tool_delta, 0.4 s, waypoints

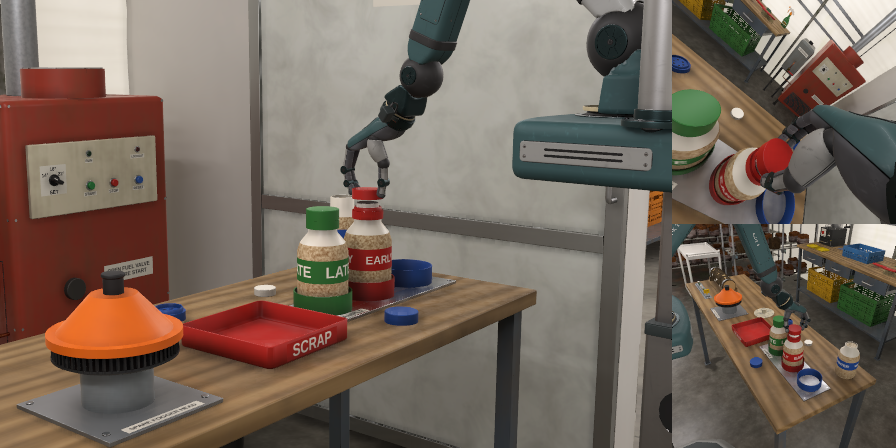R 55 223 1636, 0 100 0, -73 0 68, 50, tips 15 10 124, 21 75 125, 4 75 125. Camera 430, 0 17 98, 100 0 0

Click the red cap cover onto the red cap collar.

R500501523500500500484t505553482i499466488m501480494
